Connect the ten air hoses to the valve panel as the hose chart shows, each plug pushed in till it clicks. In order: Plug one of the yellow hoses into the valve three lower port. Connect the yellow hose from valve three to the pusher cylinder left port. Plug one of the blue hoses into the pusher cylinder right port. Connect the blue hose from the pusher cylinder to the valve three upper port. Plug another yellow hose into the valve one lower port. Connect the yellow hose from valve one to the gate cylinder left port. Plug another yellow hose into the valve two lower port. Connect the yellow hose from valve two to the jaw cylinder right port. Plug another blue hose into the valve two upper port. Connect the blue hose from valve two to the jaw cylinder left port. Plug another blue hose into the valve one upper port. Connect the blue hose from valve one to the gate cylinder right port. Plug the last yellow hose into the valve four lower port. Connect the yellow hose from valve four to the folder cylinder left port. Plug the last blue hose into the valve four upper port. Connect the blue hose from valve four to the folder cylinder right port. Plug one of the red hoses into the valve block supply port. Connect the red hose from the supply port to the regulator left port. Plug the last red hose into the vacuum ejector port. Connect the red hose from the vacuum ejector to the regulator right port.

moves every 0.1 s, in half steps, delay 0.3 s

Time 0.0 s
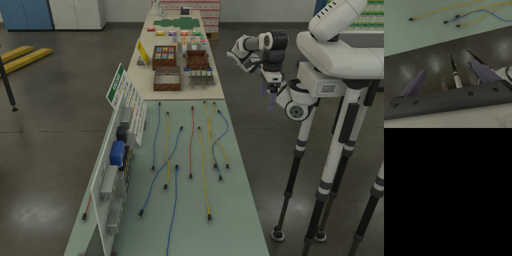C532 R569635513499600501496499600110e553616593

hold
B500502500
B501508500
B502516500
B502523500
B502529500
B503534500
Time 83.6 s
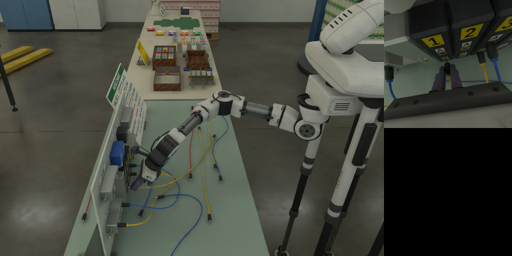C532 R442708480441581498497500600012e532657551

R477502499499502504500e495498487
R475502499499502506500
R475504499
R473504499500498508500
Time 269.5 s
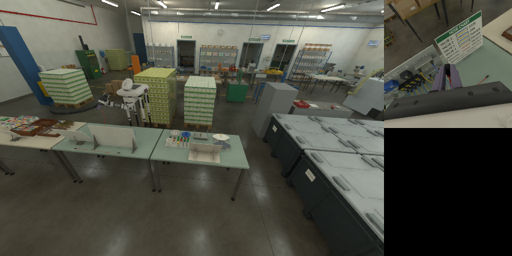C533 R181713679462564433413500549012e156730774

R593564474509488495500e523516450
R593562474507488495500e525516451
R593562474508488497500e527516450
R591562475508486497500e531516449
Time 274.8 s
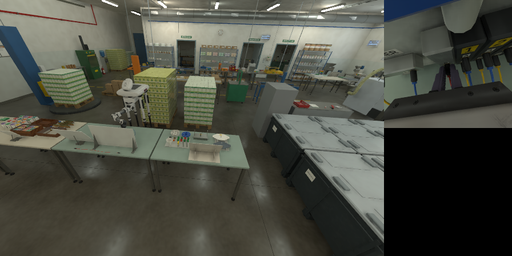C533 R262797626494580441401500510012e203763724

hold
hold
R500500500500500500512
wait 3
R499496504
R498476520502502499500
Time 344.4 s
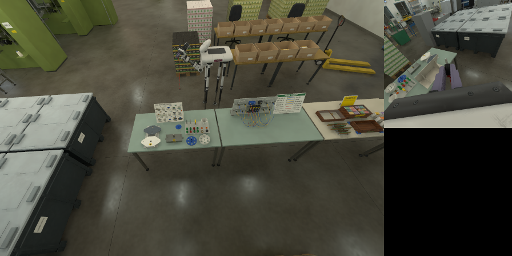C554 R427776775431537438434500575012e445826863

B542509500
B532507500
B519504500
B507501500
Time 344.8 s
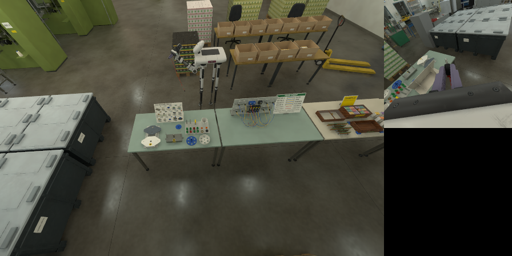C554 R400776768431537438434500575012e422826857

hold
B500500500
B503501500
B505501500
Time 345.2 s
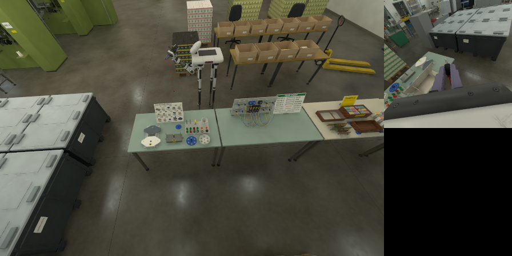C554 R395776767431537438434500575012e417826856

B505501500
B506501500
B507502500
B507502500
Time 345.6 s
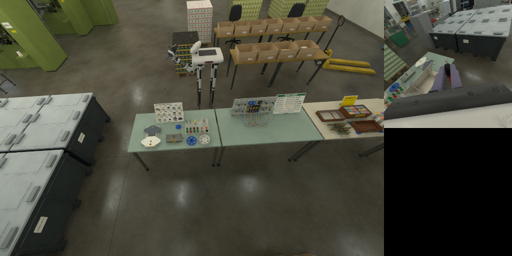C554 R394776766431537438434500575012e416826855

B508502500
B508501500
B509501500
B509502500
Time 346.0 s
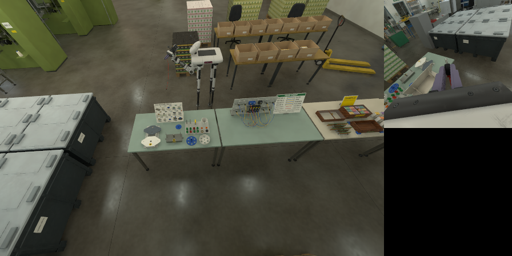C554 R391776765431537438434500575012e412826854

B510503500
B510502501
B511502501
B511502500
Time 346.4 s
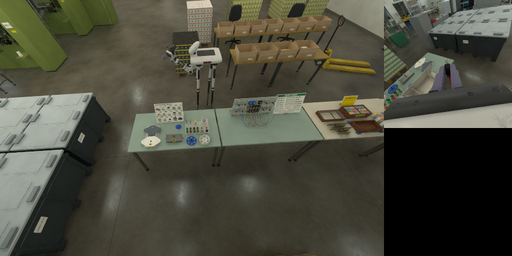C554 R387776764431537438434500575012e408826853

B510502499
B510502500
B510502500
B510502500
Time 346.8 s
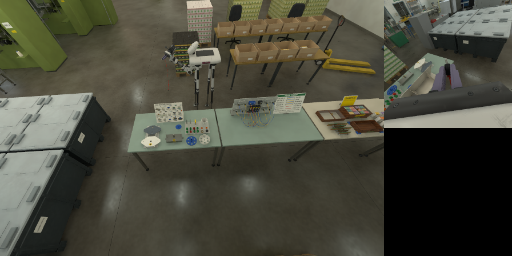C554 R383776763431537438434500575012e404826852

B509502500
B509502500
B508502500
B508502500
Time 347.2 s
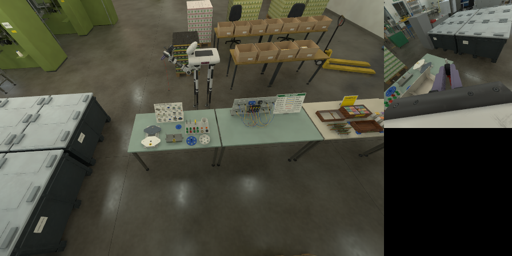C554 R379776762431537438434500575012e400826851

B507501500
B506501500
B505501500
B504501500
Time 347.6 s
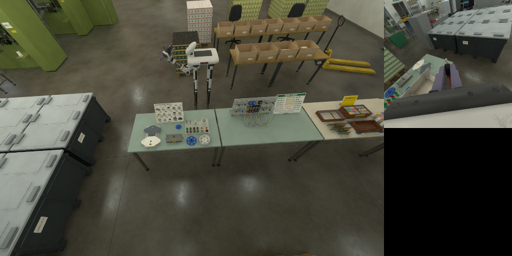C554 R375776761431537438434500575012e396826850

B503501500
B502501500
hold
hold
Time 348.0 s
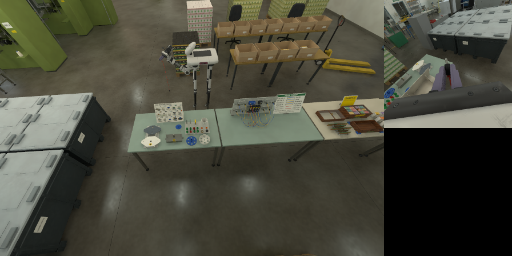C554 R373776761431537438434500575012e394826850

B501500500
hold
hold
B501500500
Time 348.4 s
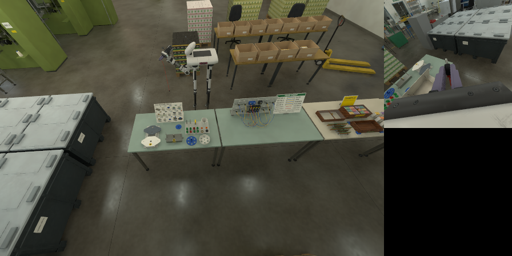C554 R373776760431537438434500575012e394826849

B502500500
B503500500
hold
B503501500
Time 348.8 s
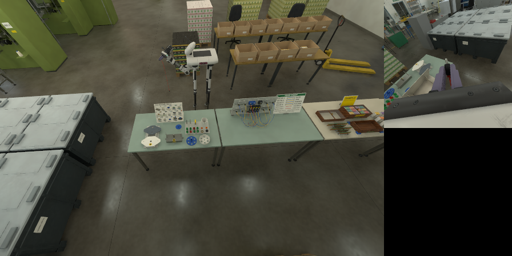C554 R373776760431537438434500575012e394826849

B503501500
B503501500
B503501500
B504501500
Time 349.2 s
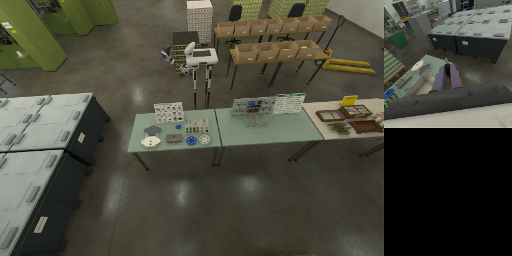C554 R371776760431537438434500575012e392826849

B504501500
B505501500
B505501500
B505501500
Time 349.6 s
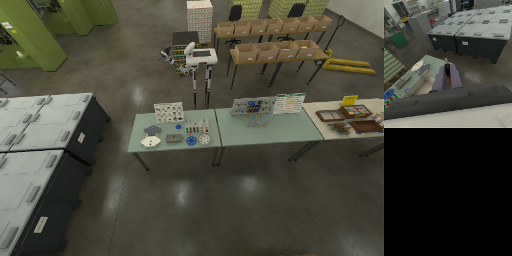C554 R370776760431537438434500575012e391826848

B504501500
B505501500
B505501500
B505501500
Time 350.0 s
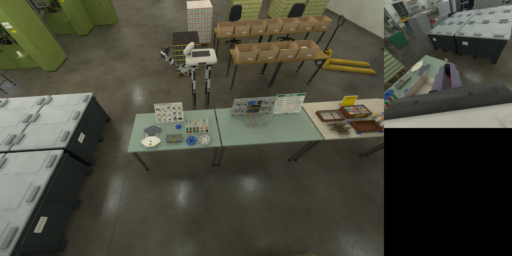C554 R368776759431537438434500575012e389826848

B505501500
B505501500
B505501500
B506501500
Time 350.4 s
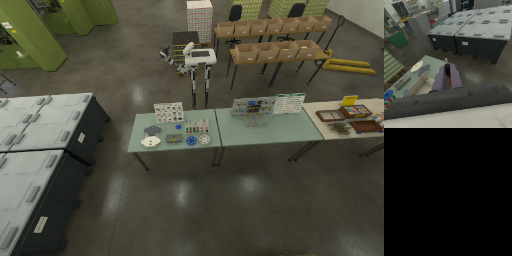C554 R366776758431537438434500575012e386826847

B506501500
B505501500
B505501500
B505501500
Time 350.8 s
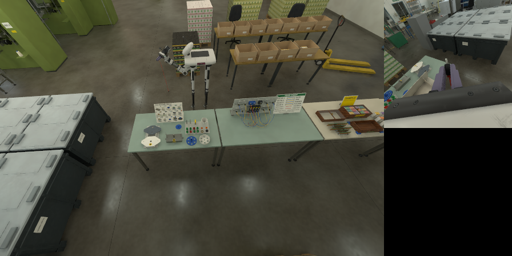C554 R363776758431537438434500575012e384826847

B505501500
B505501500
B504501500
B504501500
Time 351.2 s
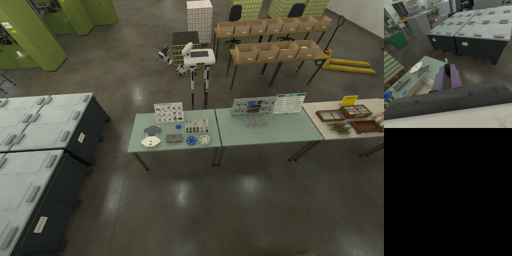C554 R361776757431537438434500575012e382826846

B504501500
B504501500
B504501500
B504501500
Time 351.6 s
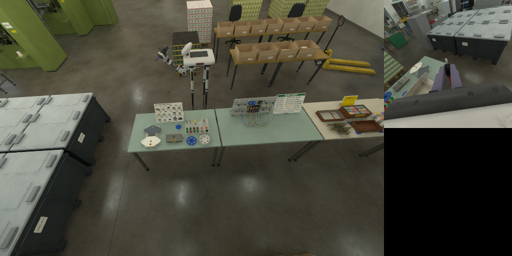C554 R359776757431537438434500575012e380826846

B503500500
B503500500
hold
B502501500
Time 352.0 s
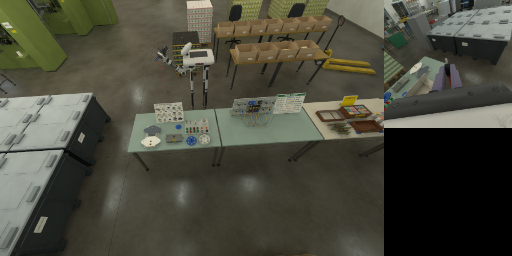C554 R357776756431537438434500575012e378826845

B502501500
hold
B501500500
hold
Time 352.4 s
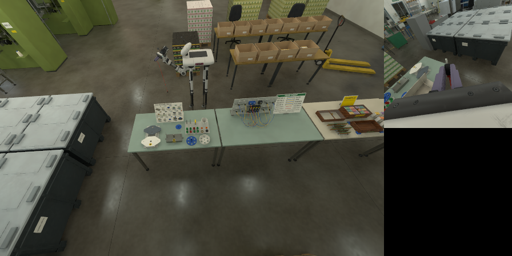C554 R357776756431537438434500575012e378826845

hold
B502500500
B508502500
B518504500
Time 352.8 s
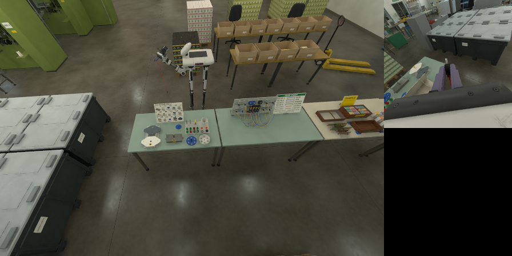C554 R356776756431537438434500575012e377826845

B529506500
B539508501
B547510500
B554511500
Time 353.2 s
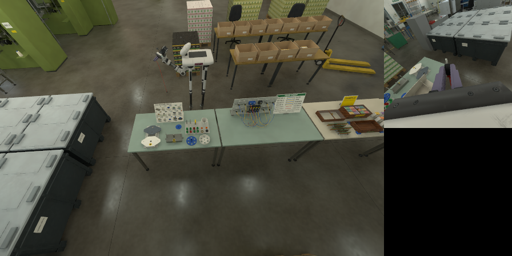C554 R352775755431537438434500575012e370826843

B559512500
B563513500
B565514500
B565514500
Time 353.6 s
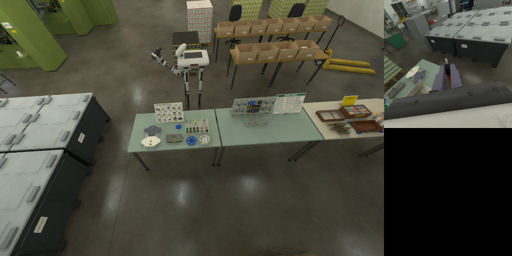C554 R327776748431537438434500575012e348826837

B563513500
B560512500
B555511501
B548510501
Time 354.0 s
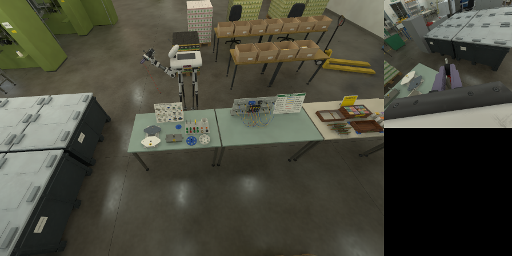C554 R302776741431537438434500575012e320826829

B541509500
B532507500
B522505500
B511502500
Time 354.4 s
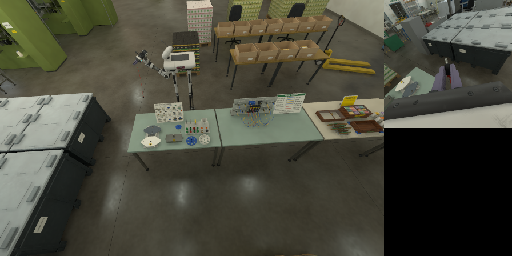C554 R277776734431537438433500575012e298826823

B505501500
B507501500
B515503500
B524505500
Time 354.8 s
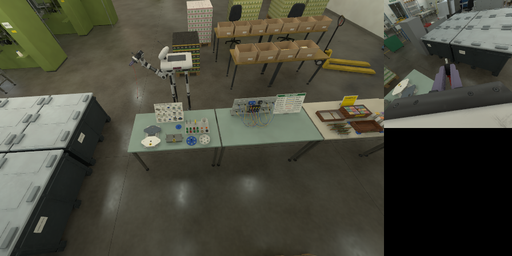C554 R270776732431537438433500575012e292826822

B532507501
B539508501
B545510501
B551511500
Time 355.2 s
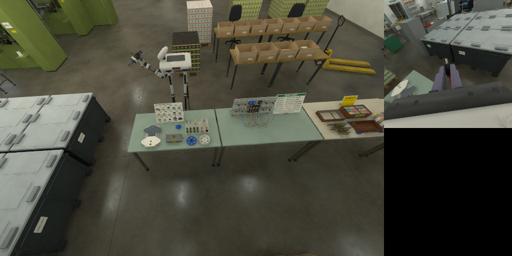C554 R262776730431537438433500575012e282826819

B556512501
B561512501
B564513501
B566514501
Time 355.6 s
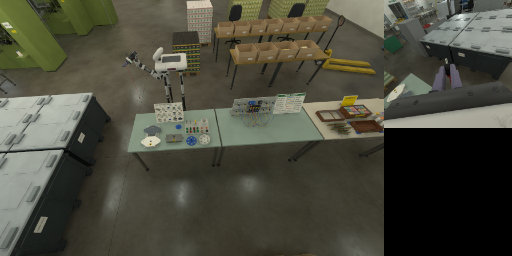C554 R244776725431537438433500574012e261826813

B568514501
B569514501
B568514501
B567514501
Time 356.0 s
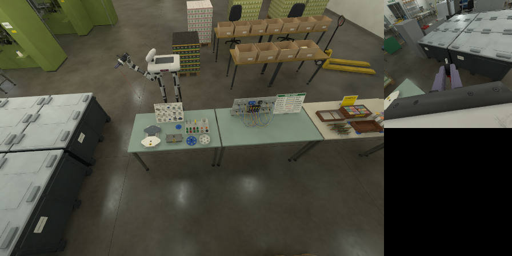C554 R212776715431537438433500574012e232826805

B565514501
B562513501
B558512501
B553511501
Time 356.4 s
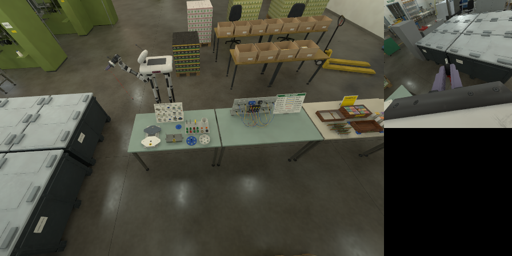C554 R187776708431537437433500574012e203826796

B547510501
B541509501
B535507500
B527506500
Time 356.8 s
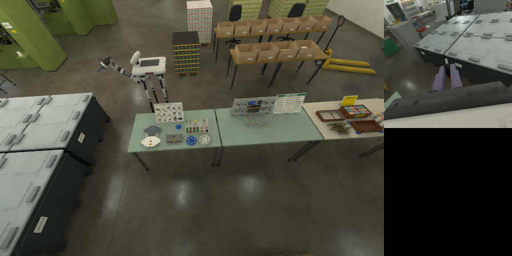C554 R162776701432537437432500574012e180826789

B519504500
B511502500
hold
B501500500
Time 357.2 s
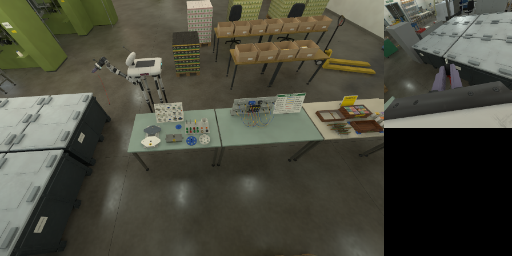C554 R148776696432537437432500574012e168826785

B501501500
B503501500
B504501500
B505501501
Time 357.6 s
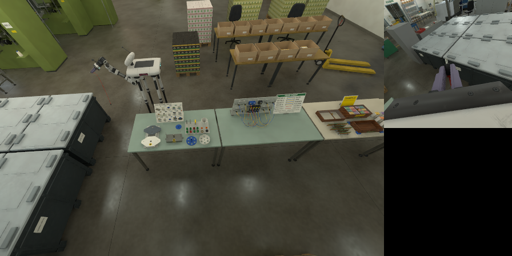C554 R147776696432537437432500574012e167826785

B506501500
B507501500
B508501500
B508502500
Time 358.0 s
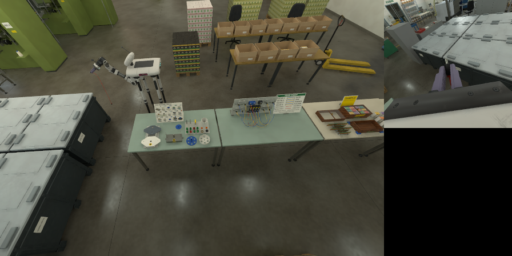C554 R145776695432537437432500574012e165826784

B508502500
B509502500
B510502500
B510502500
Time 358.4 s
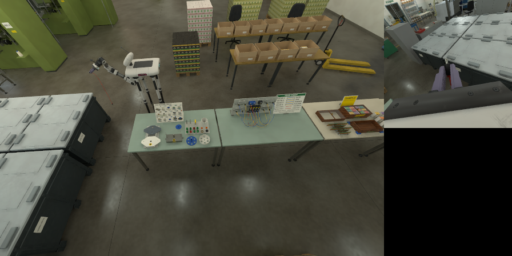C554 R141776694432537437432500574012e161826784

B510502501
B510502501
B510502500
B510502500
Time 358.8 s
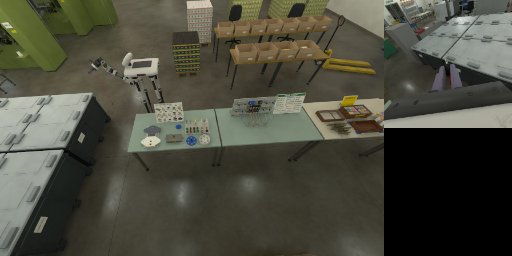C554 R137776693432537437432500574012e157826782

B510502500
B510502500
B510502500
B510502500
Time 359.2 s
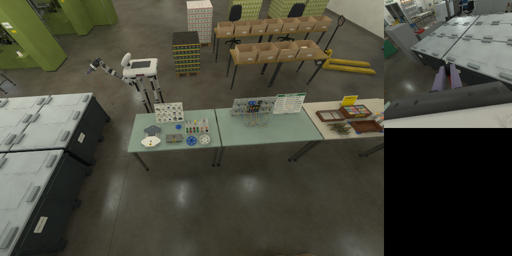C554 R133776692432537437432500574012e152826781

B509502500
B508502500
B507502500
B507501500
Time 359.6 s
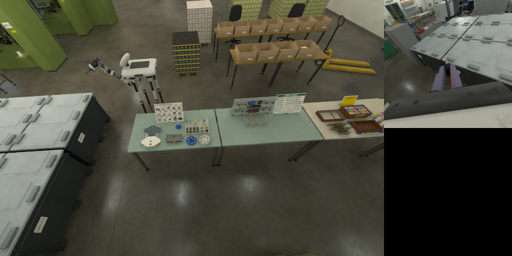C554 R129776691432537437432500574012e148826780

B506501500
B505501500
B504501500
B503501501
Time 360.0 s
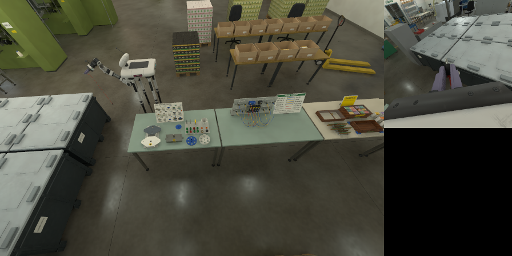C554 R126776690432537437432500574012e145826779

B502501500
hold
hold
B501500501
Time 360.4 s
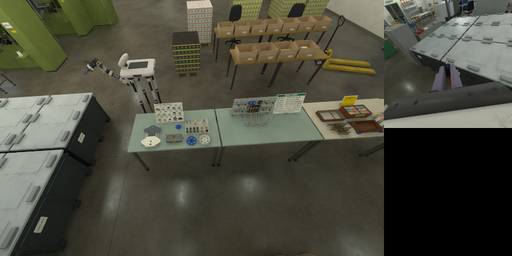C554 R125776689432537437432500573012e144826778

hold
hold
B501500499
B502500500
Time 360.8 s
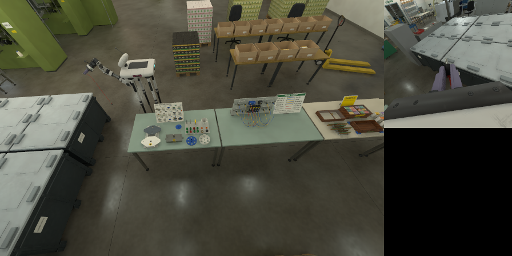C554 R124776689432537437432500573012e144826778

B503500500
B503501500
B503501500
B503501500
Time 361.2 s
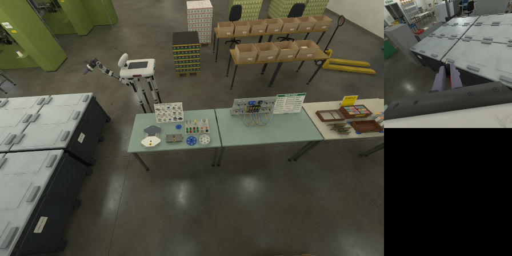C554 R124776689432537437432500573012e143826778

B503500500
B503500500
B504501500
B504501500
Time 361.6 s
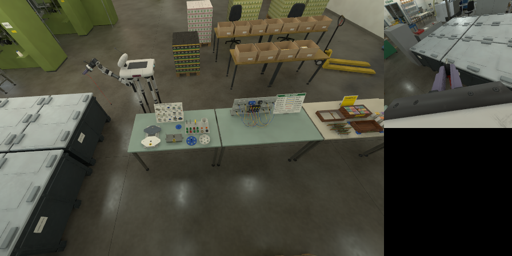C554 R122776688432537437432500573012e142826778

B504501500
B504501500
B505501500
B505501500
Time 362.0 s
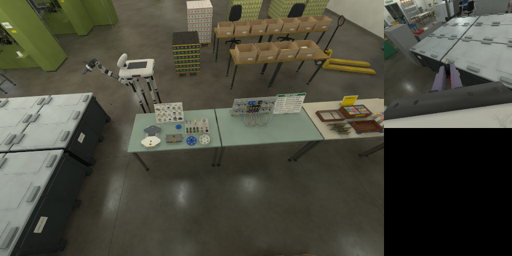C554 R120776688432537437432500573012e140826777

B505501500
B505501500
B505501500
B505501500
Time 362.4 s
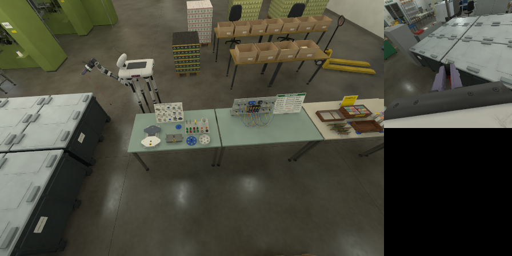C554 R119776687432537437432500574012e138826777

B506501500
B506501500
B505501500
B505501501
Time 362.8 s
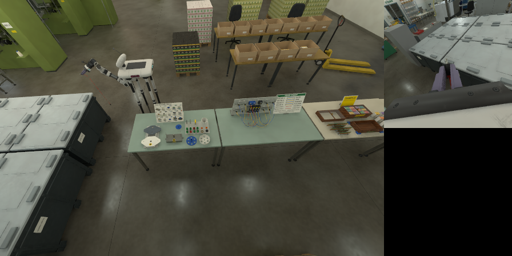C554 R117776687432537437432500573012e136826776

B505501501
B505501500
B505502500
B505501500
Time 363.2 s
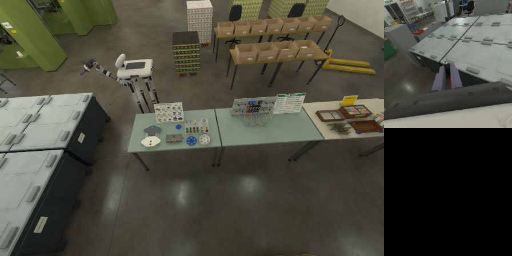C554 R114776686432537437432500573012e133826775

B505501500
B505501500
B504501500
B504501500
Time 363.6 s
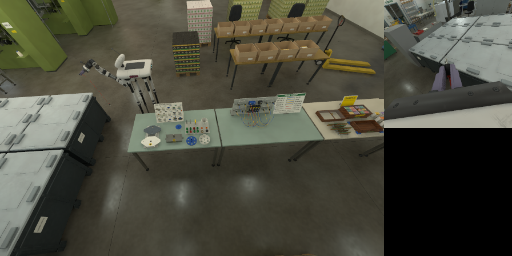C554 R112776685432537437432500573012e131826774

B504501500
B504501500
B503501500
B503500500
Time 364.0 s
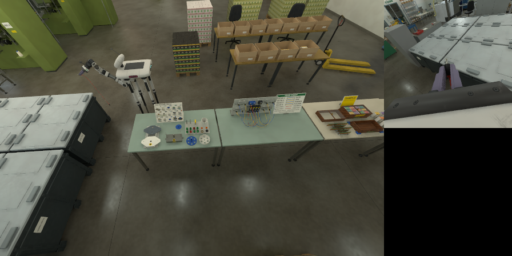C554 R110776685432537437432500573012e129826774

B503500500
B503500500
hold
B502501500
